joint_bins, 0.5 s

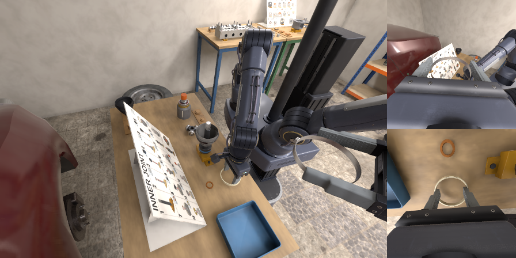R joints -64 66 -7 80 -5 52 59, 306 233 27, 0 0 -100, 9 -100 0, 57. L joints -46 -26 -78 79 37 94 -88, 328 435 438, 59 -79 -18, -80 -60 0, 92. Torso joints 405. Base. Camera 574 539 656, -22 -67 -71, -96 28 4

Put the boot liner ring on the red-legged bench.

129 132 128 128 128 124 128 108 128 128 128 128 128 128 128 185 128 128 128 128
